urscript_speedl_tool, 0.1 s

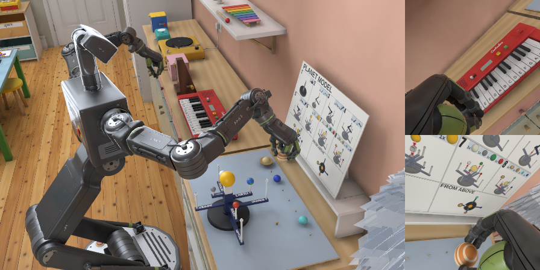R 230 794 1086, 0 100 0, 92 0 -39, 31, tips 14 22 124, 24 67 126, 6 67 125, -10 42 56, -22 42 51. L -264 787 1761, 0 100 0, -100 0 -9, 0, tips 15 -43 124, 24 -51 125, 5 -51 125, -10 -41 61, -22 -40 55. Base. Camera 1802, -3 54 84, 100 5 0

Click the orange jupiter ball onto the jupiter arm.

speedl(in_tool([-0.118, -0.229, -0.075, -0.02, 0.00, -1.31]), a=5) # right
rq_move(213) # right
set_thumb([0.000, 0.000, 0.000]) # right
set_index([0.000, 0.000, 0.000]) # right
set_middle([0.000, 0.000, 0.000]) # right
set_ring([0.000, 0.000, 0.000]) # right
set_little([0.000, 0.000, 0.000]) # right
speedl(in_tool([0.000, 0.000, 0.000, 0.00, 0.00, 0.00]), a=5) # left
rq_move(254) # left
set_thumb([0.000, 0.000, 0.000]) # left
set_index([0.000, 0.000, 0.000]) # left
set_middle([0.000, 0.000, 0.000]) # left
set_ring([0.000, 0.000, 0.000]) # left
set_little([0.000, 0.000, 0.000]) # left
set_base([0.000, 0.000, 0.00])
